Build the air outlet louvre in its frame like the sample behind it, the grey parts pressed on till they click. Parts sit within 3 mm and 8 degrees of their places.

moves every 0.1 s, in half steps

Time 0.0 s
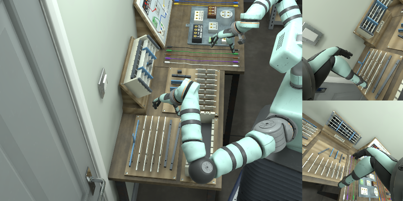C550 R563806580500600500412500548081t513490603i518589604m503590605e631770627 L500813501500600500588500452080t513510603i518411604m503410605e528793419

R503498499 L503496499
B499499505
B497496518
B494491534
B491487548
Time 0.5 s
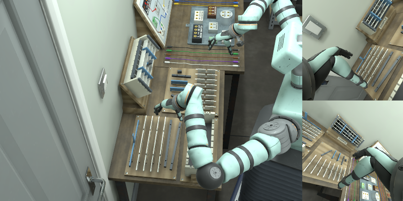C550 R561806576500600500410500543081t513490603i518589604m503590605e626770627 L501813494501600500590499457080t513510603i518411604m503410605e534793414

B489485558
B488483564
L502498501 B489483565
B490485560
B491487550
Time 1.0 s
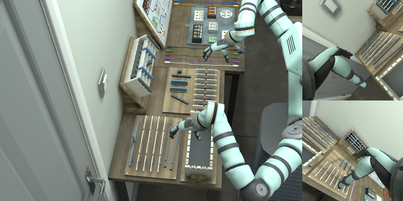C550 R554806560500600500402500519081t513490603i518589604m503590605e605770625 L517813465500600500598500481080t513510603i518411604m503410605e566793396

B493490538
B496494522
hold
hold
hold
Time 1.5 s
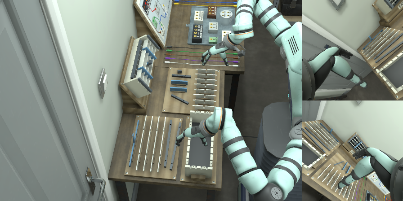C550 R553806556500600500401500514081t513490603i518589604m503590605e599770624 L521813460500600500599500486080t513510603i518411604m503410605e577793393

hold
hold
hold
hold
hold
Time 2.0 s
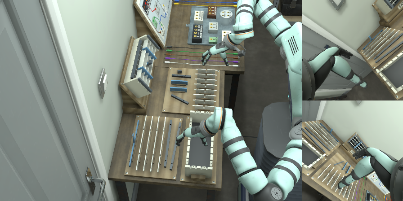C550 R553806556500600500401500514081t513490603i518589604m503590605e599770624 L522813460500600500599500486080t513510603i518411604m503410605e577793393

hold
R503498499
R506502497497500496500
R512506490493498492500
R515510485487496486500e499506502
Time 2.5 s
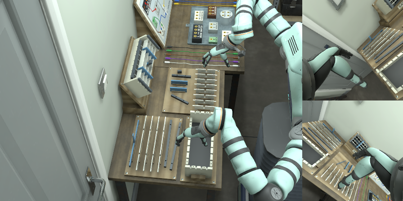C550 R554807554505600496401505513081t513490603i518589604m503590605e598771624 L522813460500600500599500486080t513510603i518411604m503410605e577793393

R519514481483496480500e501504503
R525516474479496476500e496506498
R529516466474498473500e492512498
R535514459469500468500e492516503
R540510453463500463500e493516501
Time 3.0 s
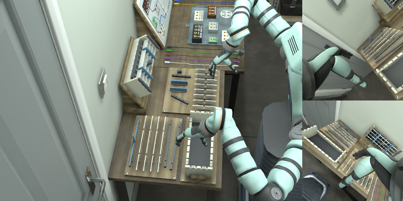C550 R562812544530591473406533506081t513490603i518589604m503590605e598773625 L522813460500600500599500486080t513510603i518411604m503410605e577793393

R543500448457502457500e497514505
R543488443452506453500e495520506
R540474440446512447500e495522506
R534460439442518443500e494524503
R521442441439524439500e496524507
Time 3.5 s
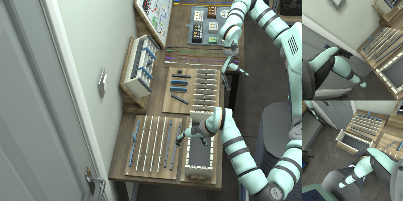C550 R573804526559544432432572488081t513490603i518589604m503590605e596777626 L522813460500600500599500486080t513510603i518411604m503410605e577793393

R505428446437530434500e495526506 Le496502503
R483416455436536428500e495524506
R458410467435542421500e495528506
R433412486438546416500e496530507
R408424504439552412500e496534507
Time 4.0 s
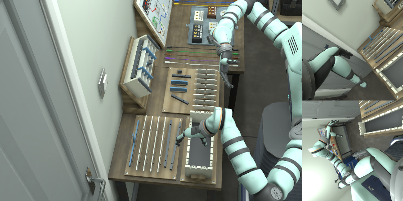C550 R561779517527460413482587454081t513490603i518589604m503590605e595783627 L521813460500600500599500486080t513510603i518411604m503410605e577793393

R386440524444556408500e497532505
R371464541447556403500e497530505
R366494555450556400500e496528503
R369528565457556397500e496530503
R380558571460554394500e496530503
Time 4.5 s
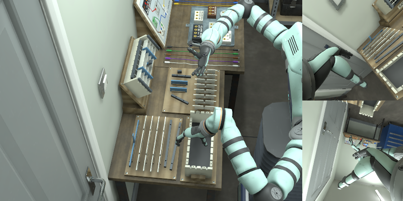C550 R522777532434445450518554418081t513490603i518589604m503590605e595791629 L522813460500600500599500486080t513510603i518411604m503410605e577793393

R400588572463550393500
R425612571467546393500e500532504
R453622566471540395500e501524503
R480628555475536397500e501522503
R507626542477530400500e496520498
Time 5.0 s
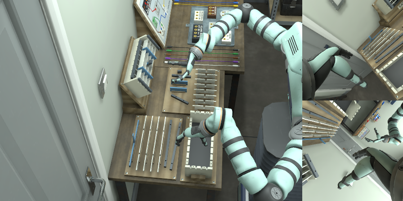C550 R506813551404525490513509401081t513490603i518589604m503590605e596798630 L522813460500600500599500486080t513510603i518411604m503410605e577793393

R529618531480524404500e498520499
R545604521482518409500e498518499
R557588512484514417500e498518499
R563570505485510425500e498518499
R563552501486506432500e498516499
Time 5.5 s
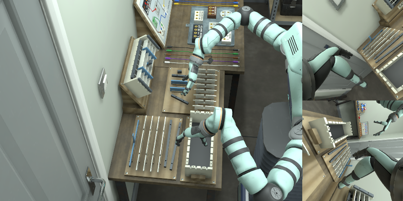C550 R521841555449586491496487401081t513490603i518589604m503590605e597803631 L522813460500600500599500486080t513510603i518411604m503410605e577793393

R562538498487504439500e498516499
R558528496489502447500e500514500
R549516496489500456500e497512496
R540508496492500464500e496510495
R533506497494500472500
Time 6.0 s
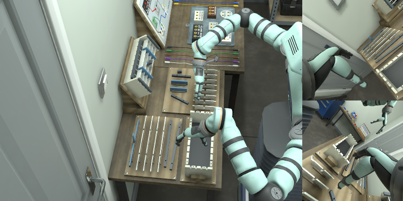C550 R536848553490598482487481403081t513490603i518589604m503590605e597806631 L522813460500600500599500486080t513510603i518411604m503410605e577792393

R526502498494498481500
R514498498497498489500
R506498501
hold
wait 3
R503496499
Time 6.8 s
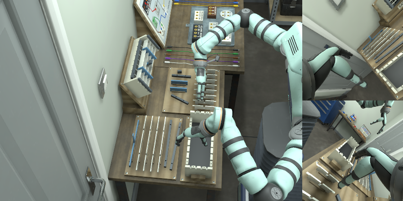C550 R539848553497598480487480403081t513490603i518589604m503590605e597807631 L522813460500600500599500486080t513510603i518411604m503410605e577793393

R503494499
hold
hold
R504518500t500501501i500499501m500498500 L503506490500510500500t500499500i500501500m500502500
R504544500498502499500t500507501i500493501m500493500 L505516478500520500500t500493501i500507501m500507500
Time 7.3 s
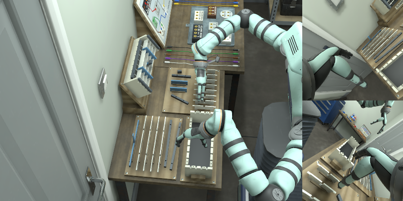C550 R539851553497598480487480403081t513490604i518588605m503589605e597807631 L522814458500600500598500481080t513510603i518412605m503411605e578793392

R503568499t500511501i500488501m500488500 L507526470500526500500t500489501i500512501m500512500
R503580499500500500500t500514501i500489500m500488500 L508530463500532500500t500486501i500514501m500512500
R503568499t500513500m500488500 L505532460500536500500t500487500i500512500m500512500
R503548499t500512500i500493499m500488500 L504532462500536500500t500488500i500511500m500512500
R503524499t500512500i500489500m500488500 L506532463500534500500t500488500i500511500m500512500
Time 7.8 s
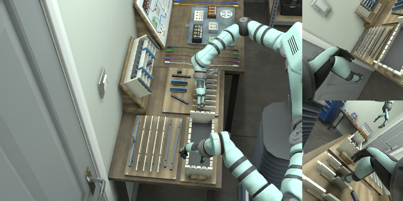C550 R539869553498598480486479403050t513509605i518573605m503571605e598818629 L523824448501600500587500451049t513491605i518431605m503429605e590796384

Rt500513500i500488500m500488500 L507532461499536502500t500487500i500512500m500512500
Rt500511500i500488500m500488500 L507532461499536502500t500489500i500512500m500512500e524524488
Rt500510500i500488500m500488500 L506532463500534500500t500490500i500506500m500510500e519528490
Rt500502500i500496500m500499500 L505528469498528499500t500497500i500506500m500505500e510526494
Rt501511497i500492498m500496498 L505518478499520502500t500497500m500504500e506520497
